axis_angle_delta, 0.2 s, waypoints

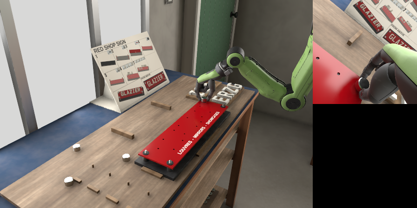R 475 -208 67, 0 0 -100, 98 -22 0, 7, tips 9 32 124, 20 63 125, 7 45 70, -10 41 62. Base. Camera 408 878 579, 22 -86 -45, -97 -25 1

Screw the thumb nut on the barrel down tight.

position: 0.0 0.0 0.0; rotation: -0.73 0.31 -0.61 0.2; gripper: 0.0; thumb: 0.8 1.2 -0.4; index: -0.1 -1.1 -0.4; middle: 0.0 0.0 -0.1; ring: 0.0 0.0 0.0
base: 0.0 0.0 0.0
